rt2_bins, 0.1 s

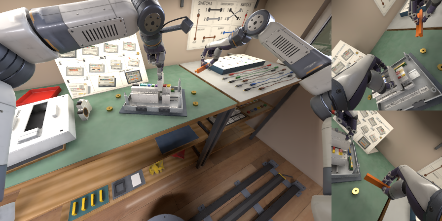R 693 -224 142, 18 16 -97, 71 66 24, 6, tips 15 37 123, 24 57 126, 6 59 125, -10 43 56, -22 42 51. L 595 2 144, 0 0 -100, -99 11 0, 25, tips 15 -19 124, 15 -73 125, 6 -45 63, -10 -42 56, -22 -41 51. Base. Head -2 41. Camera 134 -3 336, 75 -3 -66, -4 -100 0

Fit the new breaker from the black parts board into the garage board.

0 128 128 128 128 128 128 255 128 128 128 128 128 128 128 128 128 128 128 128 128 128 128 128 128 126 128 128 128 228 128 128 128 128 128 128 128 128 128 128 128 128 128 128 128 128 128 128 128 128
